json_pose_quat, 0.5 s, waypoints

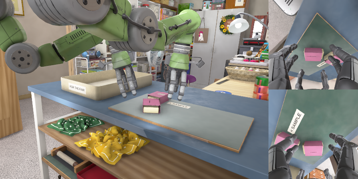R 537 -22 925, -9 7 -99, -61 -80 0, 89, tips 18 -53 147, 18 53 147, -18 54 147, -18 -54 147. L 405 78 929, 24 -19 -95, 60 80 0, 89, tips 19 53 146, 18 -53 147, -18 -54 147, -18 54 147. Base. Camera 15 -522 1117, 54 80 -25, 83 -56 2
{"right": {"position": [0.537, -0.022, 0.925], "rotation": [0.020, -0.946, 0.319, 0.054], "gripper": 0.089, "thumb": [0.018, -0.053, 0.147], "index": [0.018, 0.053, 0.147], "middle": [-0.018, 0.054, 0.147], "ring": [-0.018, -0.054, 0.147]}, "left": {"position": [0.405, 0.078, 0.929], "rotation": [0.148, 0.315, 0.936, -0.052], "gripper": 0.089, "thumb": [0.019, 0.053, 0.146], "index": [0.018, -0.053, 0.147], "middle": [-0.018, -0.054, 0.147], "ring": [-0.018, 0.054, 0.147]}, "base": [0.000, 0.000, 0.000]}

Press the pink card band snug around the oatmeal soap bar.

{"right": {"position": [0.550, -0.032, 0.967], "rotation": [0.032, -0.943, 0.318, 0.094], "gripper": 0.090}, "left": {"position": [0.396, 0.086, 0.966], "rotation": [0.104, 0.316, 0.942, -0.038], "index": [0.018, -0.053, 0.146], "middle": [-0.018, -0.053, 0.147]}}
